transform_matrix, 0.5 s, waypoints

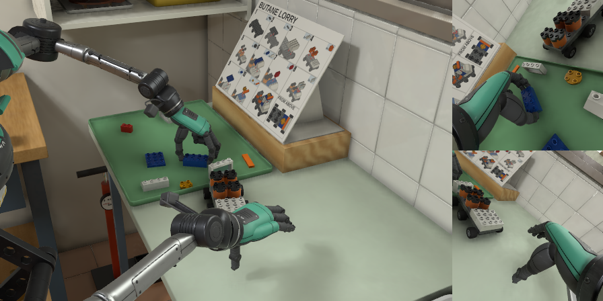R 567 -95 65, 26 29 -92, 77 52 38, 96, tips 15 -12 123, 21 106 124, 4 106 125, -13 107 122, -28 104 102. L 493 303 25, 0 1 -100, -96 28 0, 59, tips 15 -10 124, 24 -84 125, 6 -84 125, -10 -40 65, -21 -39 59. Base. Camera 391 -802 674, 14 86 -49, 99 -16 1
right matrix: -0.584 0.768 0.262 0.567 0.807 0.516 0.286 -0.095 0.084 0.379 -0.922 0.065; gripper: 0.096; thumb: 0.015 -0.012 0.123; index: 0.021 0.106 0.124; middle: 0.004 0.106 0.125; ring: -0.013 0.107 0.122; little: -0.028 0.104 0.102
left matrix: -0.283 -0.959 0.002 0.493 -0.959 0.283 0.007 0.303 -0.007 0.000 -1.000 0.025; gripper: 0.059; thumb: 0.015 -0.010 0.124; index: 0.024 -0.084 0.125; middle: 0.006 -0.084 0.125; ring: -0.010 -0.040 0.065; little: -0.021 -0.039 0.059
base: 0.000 0.000 0.000

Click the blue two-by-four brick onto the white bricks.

left matrix: -0.283 -0.959 0.002 0.493 -0.959 0.283 0.007 0.301 -0.007 0.000 -1.000 0.042; gripper: 0.043; thumb: 0.018 -0.047 0.116; index: 0.023 -0.065 0.123; middle: 0.006 -0.066 0.121; ring: -0.010 -0.040 0.060; little: -0.020 -0.039 0.054
